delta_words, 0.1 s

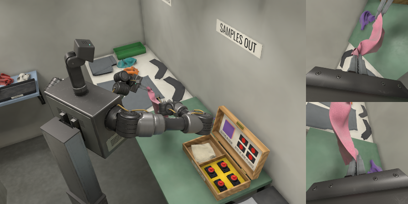R -19 1149 1406, 4 61 79, 73 -56 40, 3. L -146 1056 1513, 67 68 29, -50 71 -50, 2. Base. Camera 1376, -6 61 79, 100 9 0

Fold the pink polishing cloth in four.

R right 8 up 18 near 4 tipnear 4 ccw 1 tipright 8 close 2 L left 4 down 15 away 3 ccw 4 tipleft 1 close 2 B500500500
